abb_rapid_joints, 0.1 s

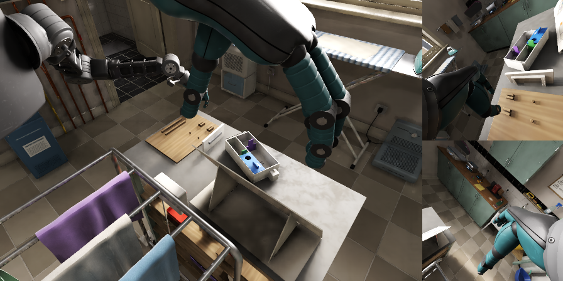R joints 111 13 -76 60 -109 91 -134, 658 -44 663, 0 0 -100, 100 0 0, 96, tips 15 -12 123, 21 106 124, 4 106 125, -13 107 122. L joints -41 29 46 106 50 -53 -8, 278 638 138, 0 1 -100, -93 -38 0, 19, tips 15 -23 124, 15 -70 126, 7 -44 74, -10 -41 66. Torso joints 543. Base. Camera 697 -222 806, -29 67 -68, 93 37 -3
T_ROB_R: MoveAbsJ [111.1,12.6,-75.8,60.3,-108.7,91.2,-134.4], vmax, fine, tool0;
T_ROB_R: g_MoveTo 96.0;
T_ROB_R: Set_thumb [14.9,-11.9,123.1];
T_ROB_R: Set_index [21.1,105.6,124.2];
T_ROB_R: Set_middle [3.9,106.2,125.3];
T_ROB_R: Set_ring [-12.5,106.7,121.6];
T_ROB_L: MoveAbsJ [-40.7,28.7,46.0,105.9,50.2,-52.9,-7.6], vmax, fine, tool0;
T_ROB_L: g_MoveTo 18.6;
T_ROB_L: Set_thumb [15.2,-23.2,123.8];
T_ROB_L: Set_index [15.3,-70.0,125.8];
T_ROB_L: Set_middle [6.6,-43.6,73.5];
T_ROB_L: Set_ring [-10.3,-40.6,65.7];
Set_torso [542.7];
Set_base [0.0,0.0,0.0];

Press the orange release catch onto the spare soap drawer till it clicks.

T_ROB_R: MoveAbsJ [111.1,12.5,-75.8,60.2,-108.7,91.2,-134.4], vmax, fine, tool0;
T_ROB_L: MoveAbsJ [-46.4,29.2,50.9,98.7,66.4,-49.4,-26.0], vmax, fine, tool0;
T_ROB_L: Set_thumb [15.3,-22.5,123.8];
T_ROB_L: Set_index [15.2,-69.7,125.8];
T_ROB_L: Set_middle [6.6,-43.7,73.7];
T_ROB_L: Set_ring [-10.4,-41.1,65.4];
Set_base [0.1,0.0,0.0];
